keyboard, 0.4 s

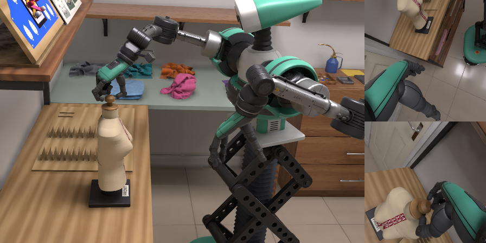R -202 556 1365, -5 100 7, -82 0 -57, 26, tips 16 19 106, 16 75 108, 6 43 75, -10 40 66, -21 39 59. L 181 548 1010, 31 93 -18, 80 -36 -48, 96, tips 15 12 123, 21 -106 124, 4 -106 125, -13 -107 122, -28 -104 102. Base. Camera 910, 2 41 91, 100 -6 0

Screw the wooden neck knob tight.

R> f3 x2 thumb 0 2 0 index -1 -3 0
